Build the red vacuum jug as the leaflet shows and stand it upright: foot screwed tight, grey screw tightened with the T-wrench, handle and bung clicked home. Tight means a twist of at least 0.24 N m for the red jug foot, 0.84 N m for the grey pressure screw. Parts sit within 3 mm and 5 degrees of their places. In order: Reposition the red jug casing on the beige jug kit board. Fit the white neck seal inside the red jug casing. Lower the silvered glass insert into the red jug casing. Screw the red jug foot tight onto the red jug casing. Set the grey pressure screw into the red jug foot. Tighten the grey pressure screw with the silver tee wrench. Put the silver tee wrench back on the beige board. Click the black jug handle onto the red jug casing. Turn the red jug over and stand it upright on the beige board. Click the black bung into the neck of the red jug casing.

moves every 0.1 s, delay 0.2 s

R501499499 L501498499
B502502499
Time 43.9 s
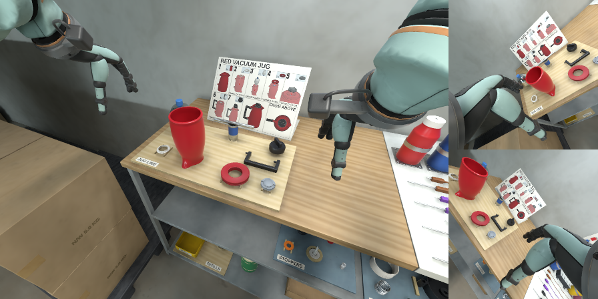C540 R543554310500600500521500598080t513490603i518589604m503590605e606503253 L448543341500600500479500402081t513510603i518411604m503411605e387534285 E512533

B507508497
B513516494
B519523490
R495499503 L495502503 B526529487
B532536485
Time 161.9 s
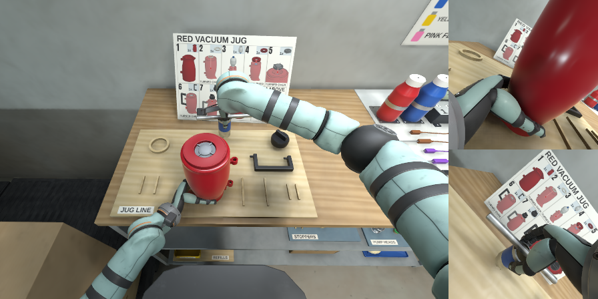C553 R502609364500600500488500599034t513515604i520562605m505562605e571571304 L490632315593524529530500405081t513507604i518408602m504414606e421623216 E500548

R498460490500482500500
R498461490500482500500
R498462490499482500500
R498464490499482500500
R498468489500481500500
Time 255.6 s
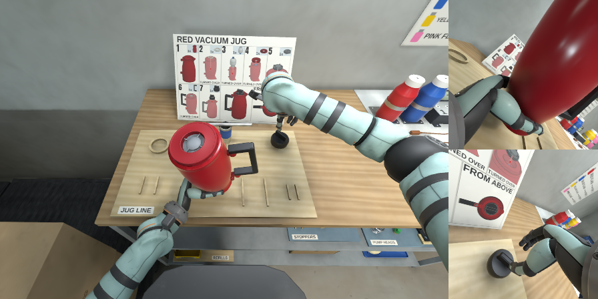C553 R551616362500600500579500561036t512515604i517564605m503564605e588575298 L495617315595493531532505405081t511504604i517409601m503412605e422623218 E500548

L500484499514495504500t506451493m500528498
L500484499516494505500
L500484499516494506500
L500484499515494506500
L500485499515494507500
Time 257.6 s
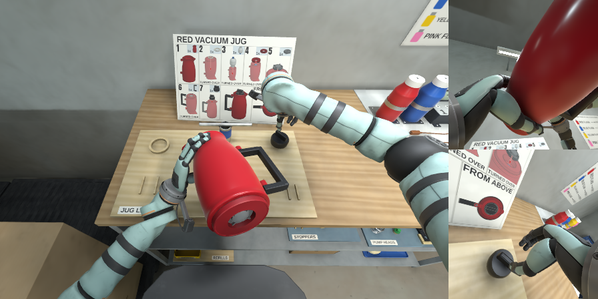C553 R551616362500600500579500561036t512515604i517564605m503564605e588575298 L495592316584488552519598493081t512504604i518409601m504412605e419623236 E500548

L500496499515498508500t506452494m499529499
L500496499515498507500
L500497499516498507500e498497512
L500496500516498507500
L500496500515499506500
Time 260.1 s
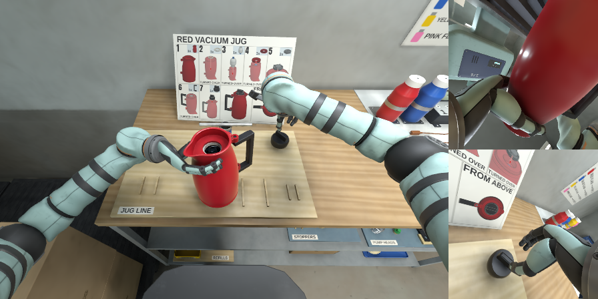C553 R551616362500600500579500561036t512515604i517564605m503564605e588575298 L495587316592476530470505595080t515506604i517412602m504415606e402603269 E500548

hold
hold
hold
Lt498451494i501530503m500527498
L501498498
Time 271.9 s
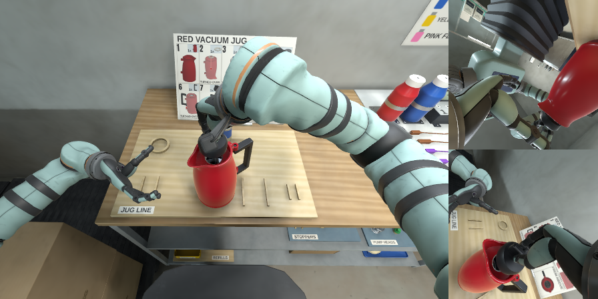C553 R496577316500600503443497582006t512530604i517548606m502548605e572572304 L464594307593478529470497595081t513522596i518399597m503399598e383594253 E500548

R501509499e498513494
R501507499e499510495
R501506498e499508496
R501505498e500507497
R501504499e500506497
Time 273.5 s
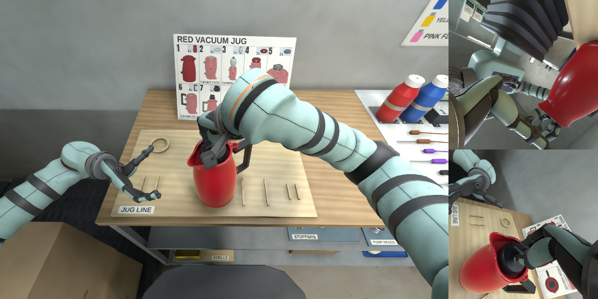C553 R495585316500600504442497582005t512530604i517548606m502549605e572580301 L463594308593478529470497595081t513522596i518399597m503399598e384594253 E500548

R501497498
R501496498
hold
hold
hold
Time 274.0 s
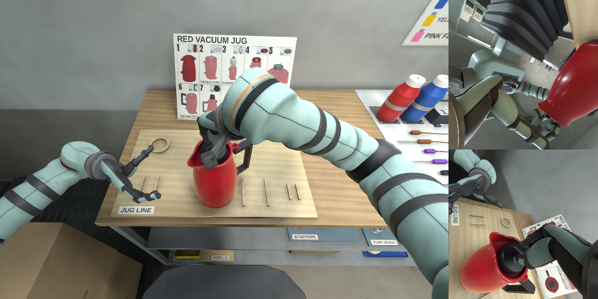C553 R496584315501600504442497582006t512530604i517548606m502549605e572579301 L463594307593478529470497595081t513522596i518399597m503399598e384594252 E500548

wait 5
R501498499t502518493i500488495m501494497
Rt501500500i500499500m500499500
Rt500499500i500501500m500501500
Rt500499500i499502500m500502500
Rt499499499i499502499m500502499
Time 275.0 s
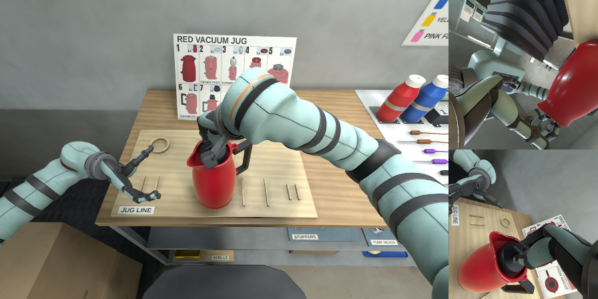C553 R496584316501600504442497582007t513529605i518549606m502549605e572579301 L463594307593478529470497595081t513522596i518399597m503399598e384594253 E500548

Rt500498500i500502500m500503500
Rt500493500i500508500m500508500
Rt500488500i500512500m500512500
Ri500511500m501510500
Rt500494500
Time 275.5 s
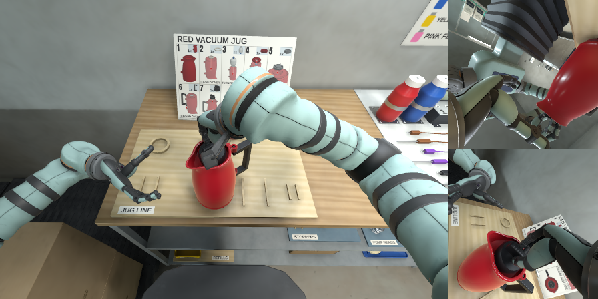C553 R496584316501600504442497582016t513525605i517553606m502554605e572579301 L463594307593478529470497595081t513522596i518399597m503399598e384594253 E500548

hold
Ri500500499
hold
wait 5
R501493498
R501482498
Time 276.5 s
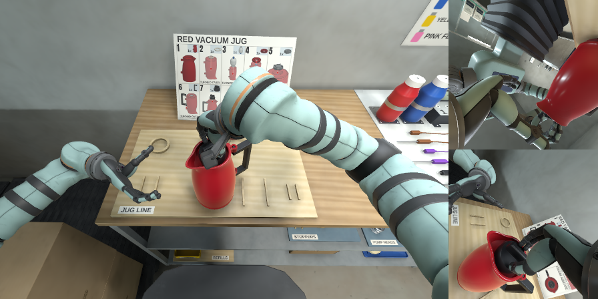C553 R496584316501600504442497582036t513515605i517563605m503564605e572579301 L463594307593478529470497595081t513522596i518399597m503399598e384594253 E500548

R504474499e501478508
R510469499e506475508
R522474499e518479503
R536485499e532493495
R546494499e540504487
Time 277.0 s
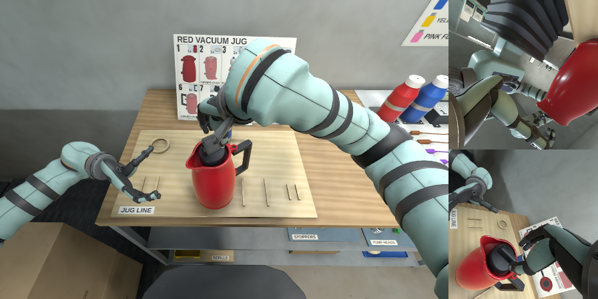C553 R497574316500600504442497582036t513515605i517563605m503564605e574570305 L464595307593478529470497595081t513522596i518399597m503399598e384594253 E500548

R550499499e543510482
R549501498e540512478
R544501498e535512477
R536500499e528510480
R527500499e520507484
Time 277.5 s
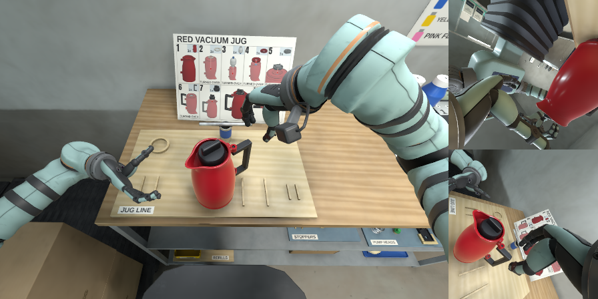C553 R520571315500600504442496581036t513515605i517563605m503564605e594571297 L463594307593479529470497595081t513522596i518399597m503399598e383594253 E500548

R517500499e512505490
R507500499
R502500500
hold
hold
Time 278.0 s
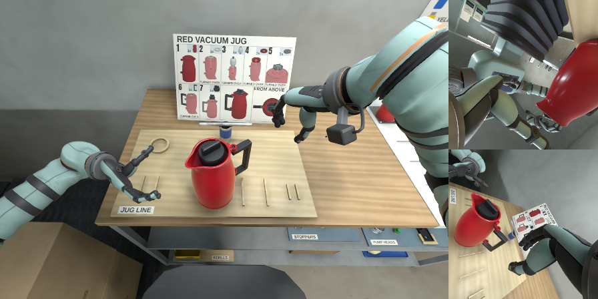C553 R533571315500600504442497581036t513515605i517563605m503564605e604575290 L463594307593479529470497595081t513522596i518399597m503399598e383594253 E500548

hold
hold
hold
hold
hold
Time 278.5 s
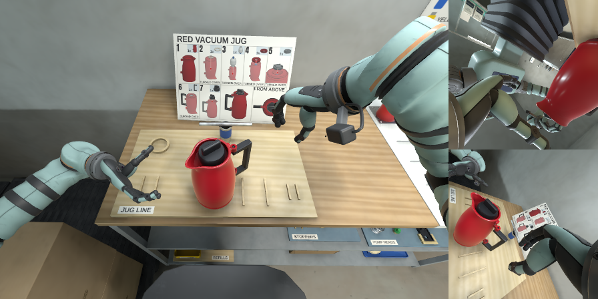C553 R533571315500600504442497582036t513515605i517563605m503564605e604575290 L463594307593479529470497595081t513522596i518399597m503399598e383594253 E500548

hold
hold
hold
hold
hold
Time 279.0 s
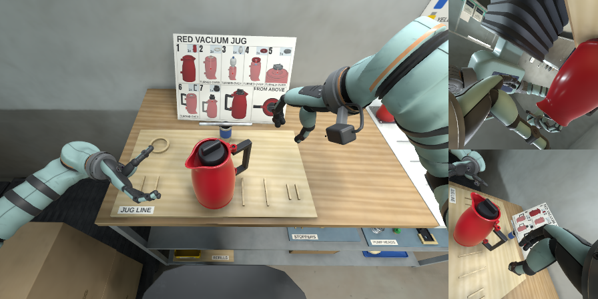C553 R533571315500600504442497582036t513515605i517563605m503564605e604575290 L463594307593479529470497595081t513522596i518399597m503399598e383594253 E500548

done
